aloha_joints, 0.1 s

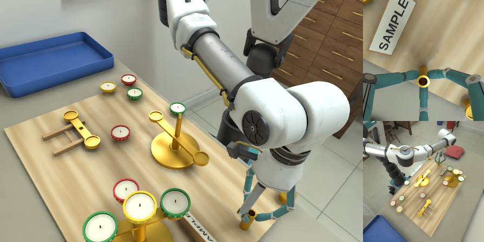R joints 81 -11 -89 52 -101 85 75, 527 237 62, 1 0 -100, -98 20 -1, 17, tips 0 -15 199, 12 7 199, -13 8 199. Torso joints 353. Base. Camera 876 246 572, -63 -39 -67, -61 79 11
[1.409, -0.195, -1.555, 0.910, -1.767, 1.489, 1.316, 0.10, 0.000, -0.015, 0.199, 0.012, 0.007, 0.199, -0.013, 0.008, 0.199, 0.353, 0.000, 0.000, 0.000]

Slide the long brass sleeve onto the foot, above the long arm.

[1.417, -0.184, -1.551, 0.930, -1.762, 1.497, 1.324, 0.01, 0.000, -0.005, 0.196, 0.000, 0.000, 0.195, -0.003, 0.002, 0.195, 0.353, 0.000, 0.000, 0.000]
